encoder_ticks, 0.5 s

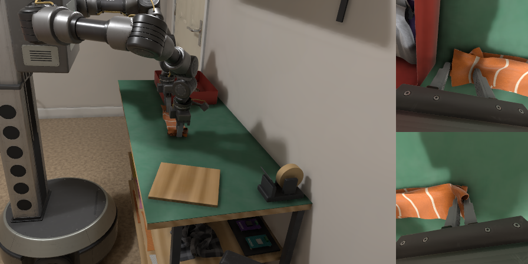R joints 96 36 -125 95 -49 9 -34, 534 -263 18, -1 19 -98, 5 -98 -19, 10. L joints 95 -5 -124 83 -54 7 2, 520 -1 14, 4 -5 -100, 4 -100 5, 49. Torso joints 676. Base. Camera 327 -1428 608, 21 87 -44, 98 -20 8
3143,2455,627,3125,1487,2151,1663,10,3134,1996,639,2995,1436,2130,2069,49,676,0,0,2048

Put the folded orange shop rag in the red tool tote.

3142,2455,626,3123,1487,2153,1661,7,3128,1994,643,2988,1445,2126,2067,39,676,0,0,2048
